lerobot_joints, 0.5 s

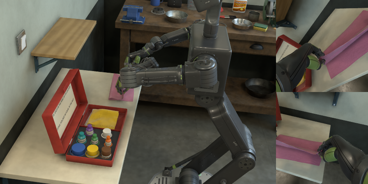R joints -29 71 5 120 -126 24 -133, 411 -310 886, 20 48 -86, 98 -10 17, 0, tips 15 42 123, 25 52 125, 5 52 124, -10 43 56, -22 42 51. L joints 79 -1 -108 104 32 -98 105, 417 -73 883, 18 15 -97, -98 7 -17, 0, tips 16 -45 122, 24 -55 125, 6 -54 124, -10 -43 56, -22 -42 51. Torso joints 439. Base. Camera 210 1626 1965, 6 -84 -53, -99 -10 5
{"right_j1.pos": -29.1, "right_j2.pos": 70.9, "right_j3.pos": 5.4, "right_j4.pos": 120.4, "right_j5.pos": -126.5, "right_j6.pos": 23.8, "right_j7.pos": -132.9, "right_grip.pos": 0, "right_thumb_x.pos": 15.2, "right_thumb_y.pos": 42.4, "right_thumb_z.pos": 122.7, "right_index_x.pos": 24.6, "right_index_y.pos": 52.1, "right_index_z.pos": 125.1, "right_middle_x.pos": 5.3, "right_middle_y.pos": 52.5, "right_middle_z.pos": 124.0, "right_ring_x.pos": -9.9, "right_ring_y.pos": 43.3, "right_ring_z.pos": 56.2, "right_little_x.pos": -21.9, "right_little_y.pos": 41.9, "right_little_z.pos": 51.3, "left_j1.pos": 79.4, "left_j2.pos": -0.9, "left_j3.pos": -107.7, "left_j4.pos": 104.2, "left_j5.pos": 32.2, "left_j6.pos": -98.1, "left_j7.pos": 104.6, "left_grip.pos": 0, "left_thumb_x.pos": 16.2, "left_thumb_y.pos": -44.7, "left_thumb_z.pos": 121.9, "left_index_x.pos": 24.3, "left_index_y.pos": -54.9, "left_index_z.pos": 124.7, "left_middle_x.pos": 5.9, "left_middle_y.pos": -54.0, "left_middle_z.pos": 123.7, "left_ring_x.pos": -10.0, "left_ring_y.pos": -43.3, "left_ring_z.pos": 55.9, "left_little_x.pos": -21.8, "left_little_y.pos": -41.6, "left_little_z.pos": 51.1, "t1.pos": 439.4, "forward.pos": 0.0, "left.pos": 0.0, "turn_left.pos": 0.0}

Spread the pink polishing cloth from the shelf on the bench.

{"right_j1.pos": -29.6, "right_j2.pos": 70.5, "right_j3.pos": 5.5, "right_j4.pos": 120.5, "right_j5.pos": -126.8, "right_j6.pos": 23.6, "right_j7.pos": -133.1, "right_grip.pos": 0, "right_thumb_x.pos": 17.5, "right_thumb_y.pos": 58.6, "right_thumb_z.pos": 115.8, "right_index_x.pos": 21.6, "right_index_y.pos": 42.6, "right_index_z.pos": 121.1, "right_middle_x.pos": 5.1, "right_middle_y.pos": 44.5, "right_middle_z.pos": 119.9, "right_ring_x.pos": -10.2, "right_ring_y.pos": 42.7, "right_ring_z.pos": 56.4, "right_little_x.pos": -20.8, "right_little_y.pos": 41.4, "right_little_z.pos": 52.0, "left_j1.pos": 78.6, "left_j2.pos": -1.1, "left_j3.pos": -107.7, "left_j4.pos": 104.2, "left_j5.pos": 31.9, "left_j6.pos": -99.0, "left_j7.pos": 105.1, "left_grip.pos": 0, "left_thumb_x.pos": 16.9, "left_thumb_y.pos": -57.4, "left_thumb_z.pos": 116.4, "left_index_x.pos": 22.1, "left_index_y.pos": -46.3, "left_index_z.pos": 121.8, "left_middle_x.pos": 5.5, "left_middle_y.pos": -47.3, "left_middle_z.pos": 120.5, "left_ring_x.pos": -10.1, "left_ring_y.pos": -43.5, "left_ring_z.pos": 55.6, "left_little_x.pos": -21.4, "left_little_y.pos": -41.6, "left_little_z.pos": 51.2, "t1.pos": 439.3, "forward.pos": 0.0, "left.pos": -0.1, "turn_left.pos": 0.0}
